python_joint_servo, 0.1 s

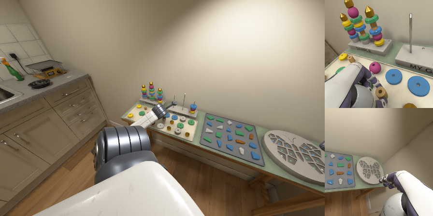R joints 117 15 -78 101 -98 101 -96, 477 31 424, 0 0 -100, 100 0 0, 96, tips 15 -12 123, 21 106 124, 4 106 125, -13 107 122, -28 104 102. L joints -24 35 32 119 9 -85 85, 360 579 37, 32 0 -95, -2 -100 0, 8, tips 15 -30 124, 16 -62 125, 6 -44 69, -10 -40 61, -21 -40 56. Torso joints 687. Base. Head 63 40. Camera 89 76 609, 35 68 -64, 89 -46 0
right.servo_j([2.034, 0.264, -1.357, 1.764, -1.714, 1.765, -1.674])
right.gripper.move(0.096)
right.move_thumb(0.015, -0.012, 0.123)
right.move_index(0.021, 0.106, 0.124)
right.move_middle(0.004, 0.106, 0.125)
right.move_ring(-0.013, 0.107, 0.122)
right.move_little(-0.028, 0.104, 0.102)
left.servo_j([-0.411, 0.606, 0.562, 2.078, 0.157, -1.489, 1.476])
left.gripper.move(0.008)
left.move_thumb(0.015, -0.030, 0.124)
left.move_index(0.016, -0.062, 0.125)
left.move_middle(0.006, -0.044, 0.069)
left.move_ring(-0.010, -0.040, 0.061)
left.move_little(-0.021, -0.040, 0.056)
torso.move(0.687)
base.move(0.000, 0.000, 0.000)
head.move(1.094, 0.694)

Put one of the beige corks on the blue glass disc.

right.servo_j([2.032, 0.265, -1.358, 1.762, -1.716, 1.764, -1.676])
left.servo_j([-0.303, 0.675, 0.517, 2.078, 0.181, -1.600, 1.483])
left.gripper.move(0.000)
left.move_thumb(0.016, -0.040, 0.121)
left.move_index(0.017, -0.052, 0.123)
left.move_middle(0.006, -0.044, 0.067)
left.move_ring(-0.010, -0.040, 0.059)
left.move_little(-0.021, -0.040, 0.054)
head.move(1.092, 0.693)
